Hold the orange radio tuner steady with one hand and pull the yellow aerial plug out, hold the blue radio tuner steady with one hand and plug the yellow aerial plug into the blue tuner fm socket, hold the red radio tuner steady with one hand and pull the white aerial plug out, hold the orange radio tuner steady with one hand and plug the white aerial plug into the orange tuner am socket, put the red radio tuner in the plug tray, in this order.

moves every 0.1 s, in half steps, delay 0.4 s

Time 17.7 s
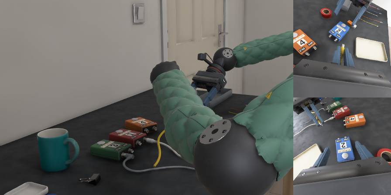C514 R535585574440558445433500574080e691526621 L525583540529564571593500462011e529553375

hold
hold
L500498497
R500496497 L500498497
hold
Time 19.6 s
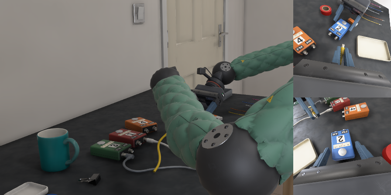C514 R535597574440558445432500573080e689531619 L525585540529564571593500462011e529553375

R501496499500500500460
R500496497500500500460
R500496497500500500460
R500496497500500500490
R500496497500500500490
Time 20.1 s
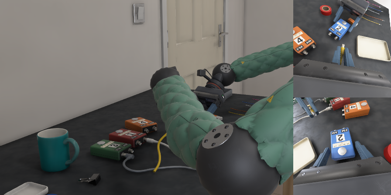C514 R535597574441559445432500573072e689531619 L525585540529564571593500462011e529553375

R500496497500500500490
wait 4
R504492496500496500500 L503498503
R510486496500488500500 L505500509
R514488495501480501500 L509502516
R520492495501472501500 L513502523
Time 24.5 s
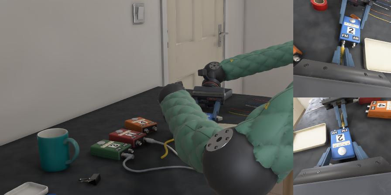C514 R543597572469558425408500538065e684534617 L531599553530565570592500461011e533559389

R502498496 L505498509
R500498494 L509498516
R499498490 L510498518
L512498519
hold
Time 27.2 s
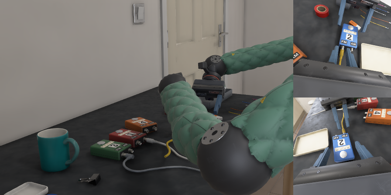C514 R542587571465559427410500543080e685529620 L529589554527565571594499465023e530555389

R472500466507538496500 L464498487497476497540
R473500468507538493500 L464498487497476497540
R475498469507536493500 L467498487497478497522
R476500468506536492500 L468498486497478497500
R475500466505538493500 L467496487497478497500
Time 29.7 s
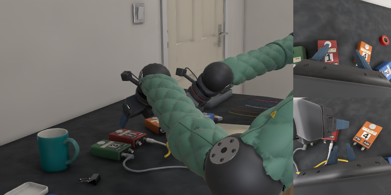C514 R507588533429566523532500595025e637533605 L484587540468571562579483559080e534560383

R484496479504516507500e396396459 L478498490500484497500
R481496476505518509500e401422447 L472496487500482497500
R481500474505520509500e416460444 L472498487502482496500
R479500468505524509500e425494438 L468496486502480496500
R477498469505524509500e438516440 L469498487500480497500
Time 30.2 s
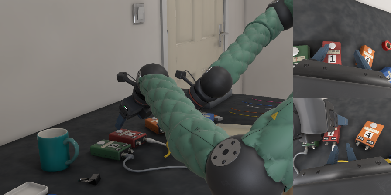C514 R504588530429562532541500591025e616505603 L479587538463572559572482567080e534561384

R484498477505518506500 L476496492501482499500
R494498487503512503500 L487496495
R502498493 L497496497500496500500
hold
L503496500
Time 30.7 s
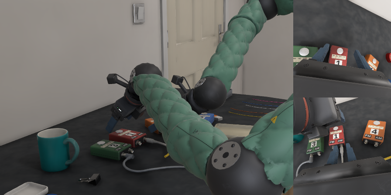C514 R498588524431555548557500582025e600501590 L471587535456573553560479577080e535562387

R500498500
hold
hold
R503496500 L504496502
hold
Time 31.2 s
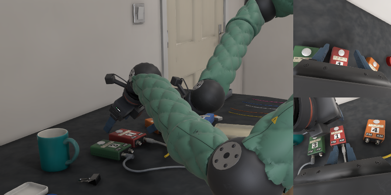C514 R498589523432555549559500581025e599502589 L471587535456573552558479579080e535562387

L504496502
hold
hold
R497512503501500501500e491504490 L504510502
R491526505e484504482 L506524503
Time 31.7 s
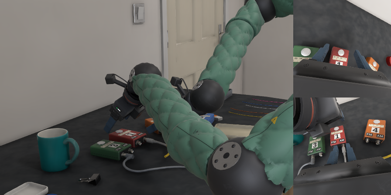C514 R498589523432555549559500581025e599502589 L471587535456573552558479578080e535562387

R488536508e480504478 L506534503500498500500
R490536507e480502478 L504532504
R494530505e484508479 L507528505
R497518503e489508485 L506516503
R501510501e492508488 L504508502
R501504499e492504491 L503504500
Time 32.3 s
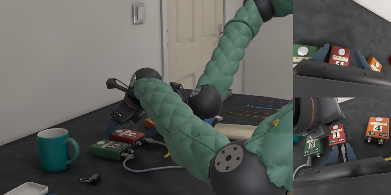C514 R496595524432554550559500581025e596501586 L471593536455573552558479579080e537565388

R501500499e493504493
Re497510494
hold
R503498500500500500475 L503496500500500500460
L503498500500500500460
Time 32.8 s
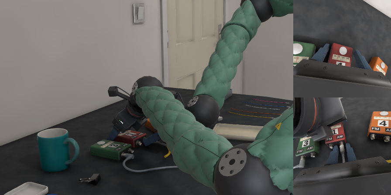C514 R495599525432554549559500581025e594501584 L472597537455573552558479579080e538566389

L503496500500500500460
L503496500500500500460
L503496500500500500490
R501496499 L503496500500500500490
L503496500500500500490
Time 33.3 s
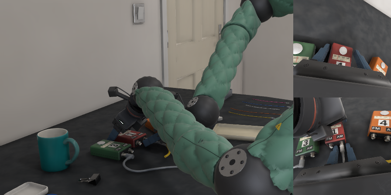C514 R495599525432554549559500581014e595501584 L472597537455573552558479579068e539566389

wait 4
R503496497 L501498499
R506496495500502500500 L501500499
R512496492
R516496488
R522498485 L499500501
R523498484e495502494
R520498487
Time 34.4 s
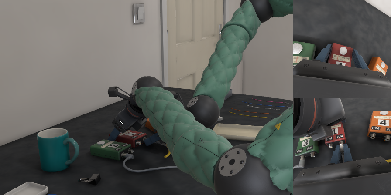C514 R495599524433554550560500580011e595502584 L472597537456573552558479579068e538566388

R507496496500500500500
hold
hold
hold
hold
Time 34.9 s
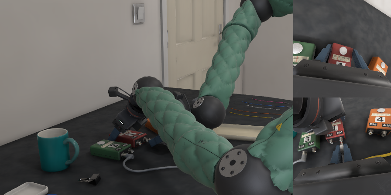C514 R499599522433554550560500580011e594502584 L472597537455573552558479579068e538566389

R504498502
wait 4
L500500500500500500512
hold
hold
hold
L503496500
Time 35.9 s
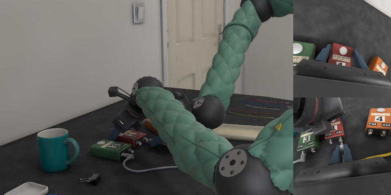C514 R499599522433554550560500580011e594502584 L472597537455573552558479579068e538566389

R503496500 L503482497
R503494500 L500464494
R505492506 L504446502497506500500
R509492510e503498503 L518438516492514497500
R512494519e504488507 L536448537485522495500
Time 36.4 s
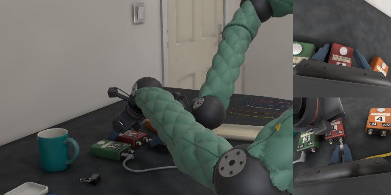C514 R499599522433554550560500580011e594502584 L472597537455573552557479579080e538566389

R516494526e505486509 L554474556480528496500
R517494531500498500500e508484512 L562496568479530495500
R518496532e505476512 L566502573476532495500
R520498531e502474509 L566504570475532496500
R520496528e504480507 L567506568476532497500
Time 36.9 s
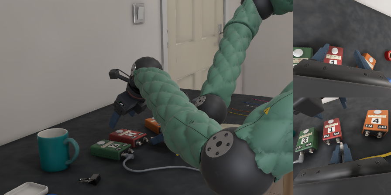C514 R501598526432554550559500580011e596499586 L478586543464578551568485572080e533558394

R519494526e503478506 L563502567479530498500
R516496523e500480503 L555504555482526501500
R512496516e500484503 L543502542484520501500
R508496512e499494499 L531498528490514501500
R504496504e496500496 L516498515494508500500
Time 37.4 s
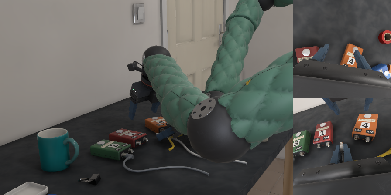C514 R505598534432554549559500581011e598491590 L494588561480589541585496552080e531550415

hold
R503498497500498500500
R501496499
hold
hold
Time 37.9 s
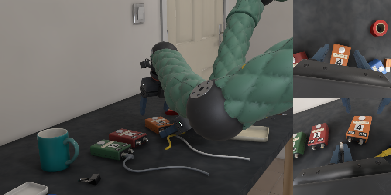C514 R507598537432554549559500581011e598487590 L501588569484592535591500542080e531546424

hold
hold
R500496494 L500496494
R499496493
L500496494
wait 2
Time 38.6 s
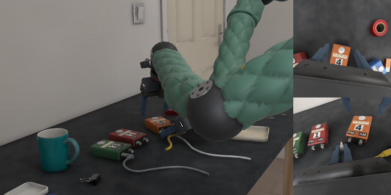C514 R507598537432554549558500581011e599487591 L501588569484592535591500542080e531546424

hold
hold
L504510499
L504524499
L504534499
L501532499
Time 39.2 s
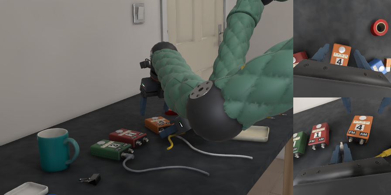C514 R507598536432554549558500581011e598487591 L501588568483592535591500542080e531547424

L503526500
L503516497
L502508496
L500504497
hold
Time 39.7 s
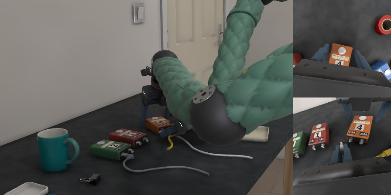C514 R507598536432554549558500581011e598487591 L501596569483592535591500542080e533549424

hold
hold
L502496496500500500460
L502496496500500500460
L500496497501500501460
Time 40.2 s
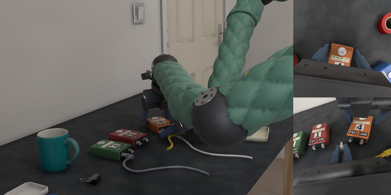C514 R507598536432554549558500581011e598487591 L502598568484592535591500542080e534550424

hold
hold
L503496497500500500460
L503496497500500500490
L501496499500500500490
L501496499500500500490
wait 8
R503498500500502500500 L493490498500496500500
R504498502500504500500 L482486498500490500500
R505498506500508500500 L465488497500482500500
R508498512500512500500 L454492493500476500500
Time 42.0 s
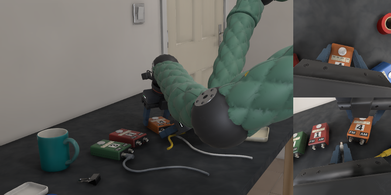C514 R507598536432554549558500581011e598487591 L502598569483592535591500542064e534550424

R510500523501520499500 L456496494500476500500
R511500530503526500500e493522490 L466500496500480500500
R511500530500528500500e493522490 L480502496
R510500526500526500500e495522491 L493500495500496500500
R509498519500518500500e496520493 L500500497
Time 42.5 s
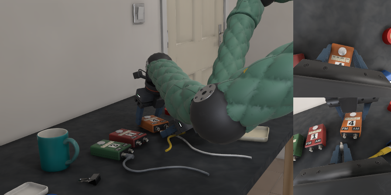C514 R508599540436555555565500576011e599489591 L493597568478592532583500556064e533548426

R506496513500512500500e496516493
R504496507500508500500e495508494
R504498504e495508494 L503498497
Re495512494
R500496500
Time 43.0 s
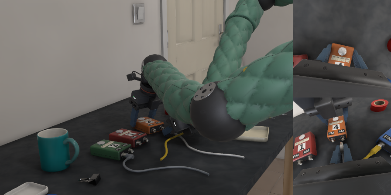C514 R510599546448554566579500562011e599492590 L490598568476592531580500560064e534548428

hold
hold
hold
R499496501
R497496506500502500500
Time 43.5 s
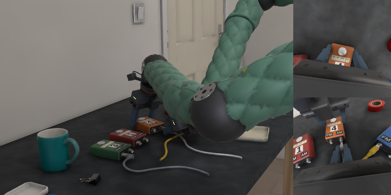C514 R511599547449555567580500561011e599492590 L490598568476592531580500560064e534548428

R495496507
R496496504
R497496503
R497496503
hold
hold
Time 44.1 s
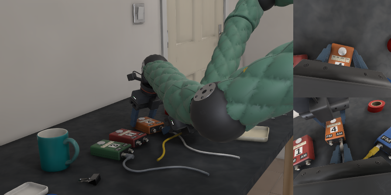C514 R510599549450555567580500560011e599492591 L490598568476592531580500560064e534548427

hold
R495496507
R489496512501498501500 L503498494
R486496518 L506498492
R485496516 L508498490
R488496514
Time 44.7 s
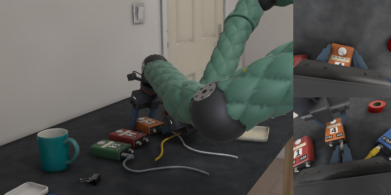C514 R509599549450555567580500560011e599492591 L490598568476592531580500560064e534548428

hold
R494496505 L507498493
R500496500 L506498495
R503496494 L504498496
R506496492
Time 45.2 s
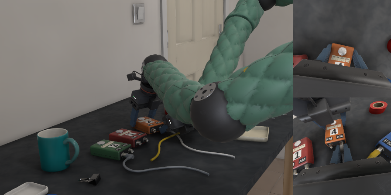C514 R508599551449555567580500561011e600492591 L490598568476592531579500561064e534548428

R505496490
hold
hold
hold
R503496494500500500512 L499498499500500500516
hold
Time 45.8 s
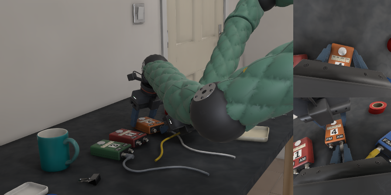C514 R508599550449554567580500560011e600492591 L490598568476592531580500560064e534548427

hold
R502498496 L501498499
hold
R502486496e493498493 L503484497
R500468497e496484498 L501466499
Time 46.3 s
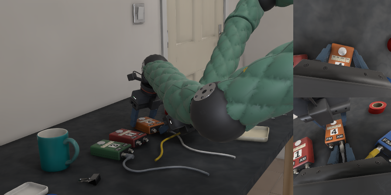C514 R509599550449554567580500560023e600492591 L490598568476592531580500560080e534548428

R505444506499498499500e508470512 L499446493501498501500
R517432522497496497540e528460531 L499438482504496502500
R530428545495494494540e550446549 L494440470507494505500
R543446566488492489540 L494464457508492506500
R550460582484490485540 L491484449510490508500
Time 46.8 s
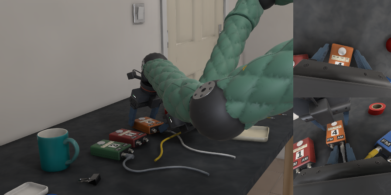C514 R508595550449554567580500561023e600488593 L490595568476592531580500560080e532547427

R555470590482490484540e603456572 L490494444511488509500
R555474590484488485538e602458562 L490500444511488509500
R554474586486486488500e606470558 L490502444511490509500
R554474583492482491500e620506558 L489500443509490510500
R555472588496478496500e632518556 L489498443511488512500
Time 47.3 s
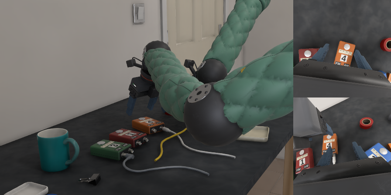C514 R518582565450565558575500566082e622474610 L488585559469588535575500566080e529548414

R558478585501474501500e639536549 L493502447509488510500
R555474585505470509500e651544544 L490502447509488510500
R553476579509468513500e643540532 L490500450509490510500
R548476570510466518500e636542519 L491500451509490510500e505514482
R538480557509472516500e613538511 L492502459507492507500e510516472
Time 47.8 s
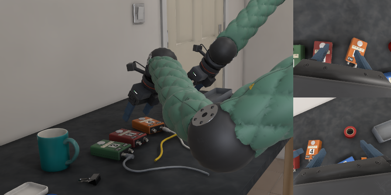C514 R532576588447573544564500577110e657473625 L485586545458581540568500573080e530554397

R528484542506480513500e576530504 L494496470505494506500
R518490529504484510500e555526501 L497500476504496504500
R517490525502486509500e555538498 L498500480503496503500
R519488526502488509500e550542495 L497500481501496504500
R520488525503490506500e543528496 L498496483501498504500
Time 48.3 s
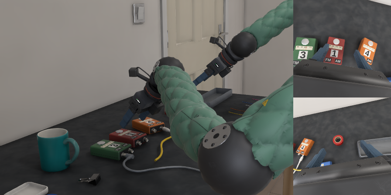C514 R544571607429563532541500591110e691481630 L483586534448575541562500579080e532558386

R512490513501494504500 L501496489503498503500
R506494503
L500498497
hold
hold
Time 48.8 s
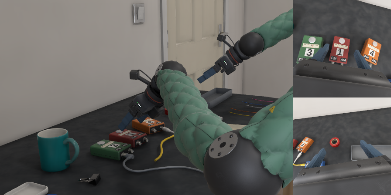C514 R549569614422558526531500595110e705488629 L482587530444572541560500580080e533559382

hold
L497510503
L493524507500502500500
L488534508
L487536506
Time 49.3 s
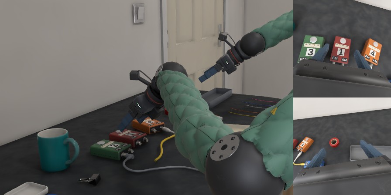C514 R549569614422557525531500595110e705488629 L482587529444572541559500581080e533559382

L491528505
L496518501
L499508501
L500504500
L500500500
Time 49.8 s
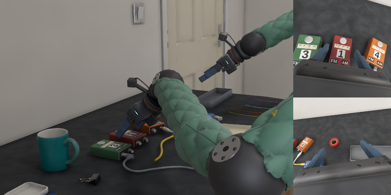C514 R549569614422557525531500595110e705488629 L479594532444572541560500580080e535561385

L500498497
L500498497500500500460
L500496497500500500460
L500496497500500500460
L501496499500500500460
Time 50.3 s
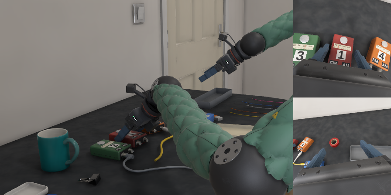C514 R549569614422557525531500595110e705488629 L479597532444572542560500580080e535562385

L501496499500500500490
L501496499500500500490
L500496497500500500490
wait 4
L503480497
L503460497
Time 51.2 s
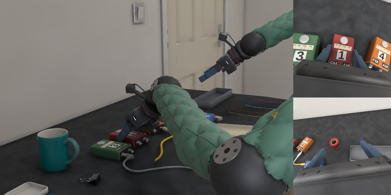C514 R549569614422557525531500595110e705488629 L479597532444572541560500580065e535562385

L509434498
L521424500500498500500
L552436504500494500500
L585460507500492500500e506510524
L604484511500490500500e496498522
L606494509500490500500e475466523
L609498510500490500500e463446528
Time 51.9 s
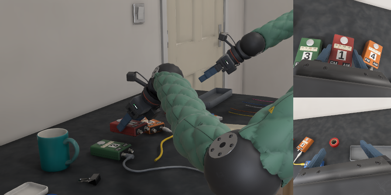C514 R549569614422557525531500595110e705488629 L481584532444572541559500581065e533559386

L607500508500490500500e464444535
L607500508501490499500e471452545
L607498508500490497500e478460553
L607500508499490499500e486468562
L606498509500490500500e495478566
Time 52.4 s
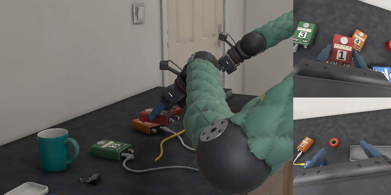C514 R549569614422557525531500595110e705488629 L508582535440572536552500586065e528551391

L607498508500490500500e501486569
L607500508500490500500e499478576
L610498508500490500500e493454590
L607498508499490499500e491434600
L593504507499492499500e495434596
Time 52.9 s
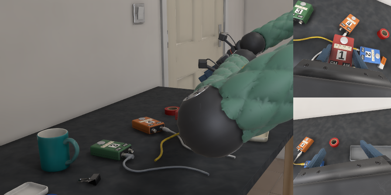C514 R549569614422557525531500595110e705488629 L535582537437572531544500590065e525544404

L579512507499492499500e501444588
L551518502e501454567
L528520499e499460547
L509514498e499476523
Le502490511
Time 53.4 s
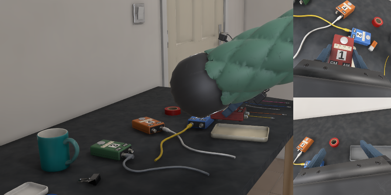C514 R549569614422557525531500595110e705488629 L561583540435572526537500593065e523530426

hold
hold
L503508497501498501500e501488516
L501522499e497468527
L501530499e498462531
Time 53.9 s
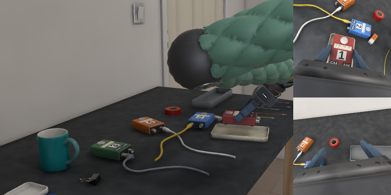C514 R549569614422557525531500595110e705488629 L566587540435572524535500594064e523524432

L501530499e501466531
L500524497e500472524
L502516496e502476523
L502508496e502478520
Le502476520
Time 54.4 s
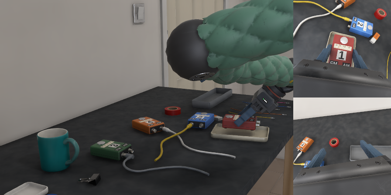C514 R549569614422557525531500595110e705488629 L566592540434572524534500594064e522517437

L501500499
L501498499
hold
hold
L500498497500500500514
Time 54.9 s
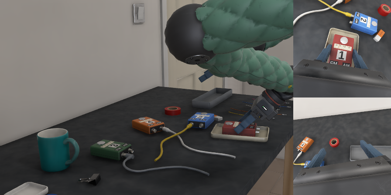C514 R549569614422557525531500595110e705488629 L566596540434572524534500594064e522511441

hold
hold
hold
L501488499
L503472497
L503452494
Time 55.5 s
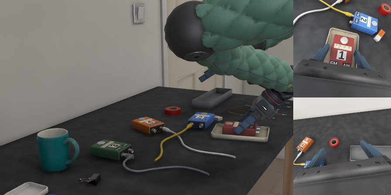C514 R549569614422557525531500595110e705488629 L566596540435572524534500594078e522511441

L505432487e489464497
L511418474501500501532e486432502
L521416457e484412503
L524424449e486426496
L524434446e490420501
